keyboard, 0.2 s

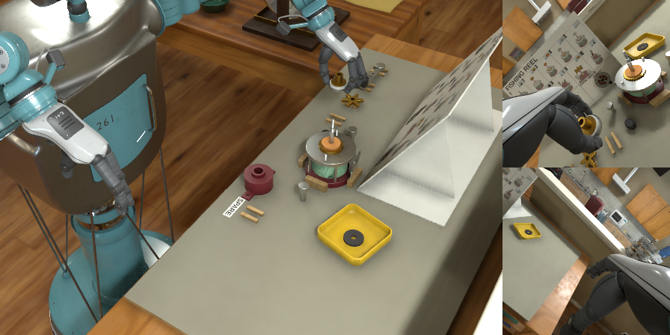R -247 629 641, 0 100 0, 83 0 -55, 96, tips 15 -12 123, 21 106 124, 4 106 125. L 172 813 1143, 0 100 0, -85 0 53, 40, tips 15 -18 125, 24 -73 125, 6 -74 125. Base. Camera 944, -2 68 73, 100 3 0

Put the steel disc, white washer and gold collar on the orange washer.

L> a5 r33 s28 q3 x15
